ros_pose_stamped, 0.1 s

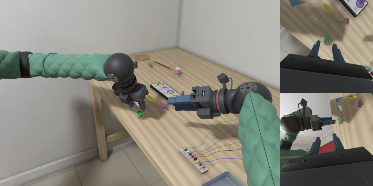R 791 4 137, -39 85 -36, 69 1 -72, 41. L 757 165 59, 42 18 -89, 40 -91 0, 40. Camera 390 -387 482, 50 72 -49, 82 -57 0
right_pose: {position: {x: 0.7905, y: 0.0037, z: 0.1365}, orientation: {x: -0.699, y: -0.437, z: -0.070, w: 0.562}}
right_gripper: {position: 0.0407}
left_pose: {position: {x: 0.7574, y: 0.1649, z: 0.0586}, orientation: {x: -0.951, y: -0.201, z: -0.231, w: 0.048}}
left_gripper: {position: 0.0403}

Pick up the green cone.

right_pose: {position: {x: 0.7905, y: 0.0038, z: 0.1365}, orientation: {x: -0.699, y: -0.437, z: -0.070, w: 0.562}}
left_pose: {position: {x: 0.7645, y: 0.1668, z: 0.0397}, orientation: {x: -0.950, y: -0.205, z: -0.230, w: 0.049}}
